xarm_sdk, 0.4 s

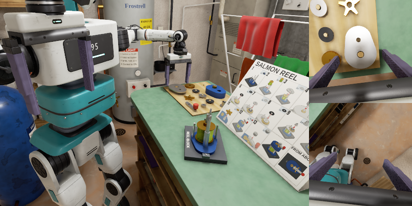R 297 -226 290, 0 0 -100, 0 -100 0, 128. L 212 545 57, 0 -1 -100, -61 -79 0, 118. Base. Camera 670 -462 476, -46 76 -45, 85 52 1
right.set_servo_cartesian([296.8, -225.7, 290.2, -180.0, 0.0, 0.0])
right.set_gripper_position(850)
left.set_servo_cartesian([212.0, 545.2, 57.0, 179.7, -0.2, -37.7])
left.set_gripper_position(783)
base.move(0.0, 0.0, 0.0)

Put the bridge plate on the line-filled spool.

left.set_servo_cartesian([211.3, 544.5, 32.8, 180.1, -0.1, -38.1])
left.set_gripper_position(670)
base.move(-0.2, 0.0, 0.0)
